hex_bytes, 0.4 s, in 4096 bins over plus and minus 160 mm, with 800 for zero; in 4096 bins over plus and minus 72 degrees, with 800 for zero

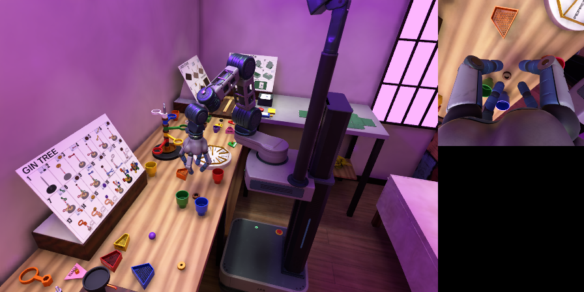R -80 675 946, -4 100 5, 94 5 -33, 50, tips 0 -35 157, 34 0 157, 0 35 157, -35 0 158. Base. Camera 802, 2 51 86, 100 -4 0

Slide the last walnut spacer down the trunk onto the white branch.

5B294798E7BB7DB67EAF2800800800800800800800800800800800800800800800
